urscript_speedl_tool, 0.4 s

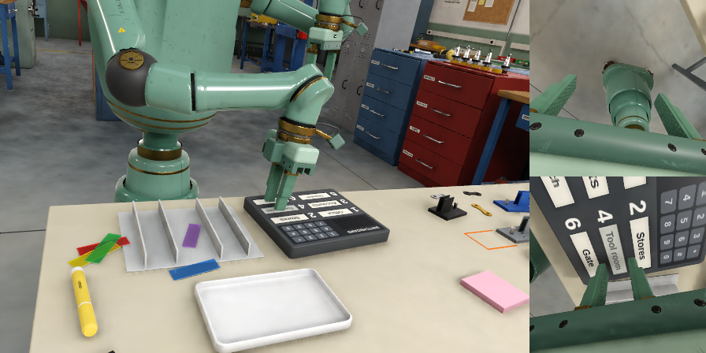R 66 334 707, -12 99 -8, 47 -1 -88, 29. L 163 156 1102, 0 100 0, -52 0 -85, 110. Camera 381, 5 38 92, 99 -14 0

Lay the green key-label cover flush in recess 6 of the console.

speedl(in_tool([-0.239, 0.011, 0.008, -0.10, -0.03, -0.71]), a=5) # right
rq_move(188) # right
speedl(in_tool([0.000, 0.000, 0.000, 0.00, 0.00, 0.00]), a=5) # left
rq_move(0) # left
